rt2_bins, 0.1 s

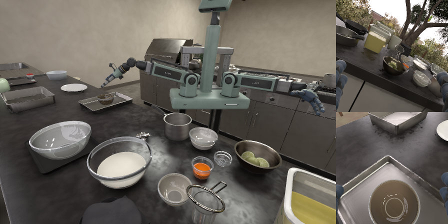R 72 -787 170, 3 -80 -60, -100 -4 0, 126, tips 0 -79 143, 12 78 144, -12 78 145. L 545 331 209, 69 -72 -7, -63 -64 43, 126, tips 0 75 145, 12 -74 147, -12 -74 147. Camera 1262 -418 492, -90 7 -42, 6 100 3

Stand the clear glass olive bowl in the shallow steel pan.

1 128 128 128 128 128 128 0 128 128 128 128 128 128 128 128 128 128 128 128 128 128 128 0 128 128 128 128 128 128 128 128 128
